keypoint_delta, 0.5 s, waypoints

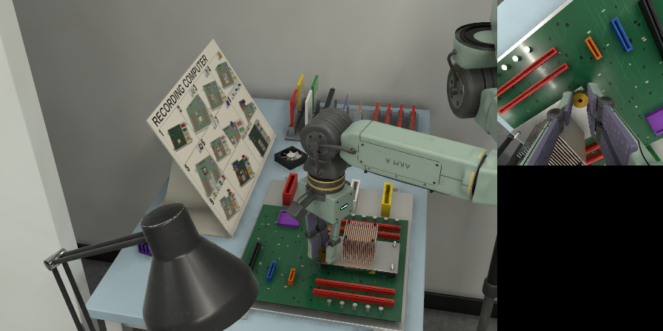R 100 747 867, 0 100 0, -65 0 76, 19. Base. Camera 809, -3 54 84, 100 5 0

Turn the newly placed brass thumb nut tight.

R500500500465500496535500501 B500500500
